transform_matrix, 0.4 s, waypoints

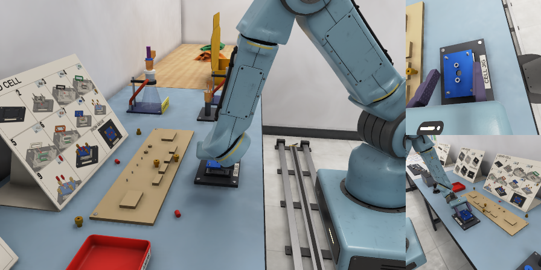R 422 -36 50, -1 -82 -58, -100 0 1, 64. Base. Camera 382 765 459, 13 -91 -40, -99 -14 1
matrix: 0.002 -1.000 -0.006 0.422 -0.579 0.003 -0.816 -0.036 0.816 0.005 -0.579 0.050; gripper: 0.064
base: 0.000 0.000 0.000

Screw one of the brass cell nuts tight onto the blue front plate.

matrix: 0.130 -0.992 -0.005 0.468 -0.793 -0.100 -0.601 -0.047 0.595 0.082 -0.800 0.073
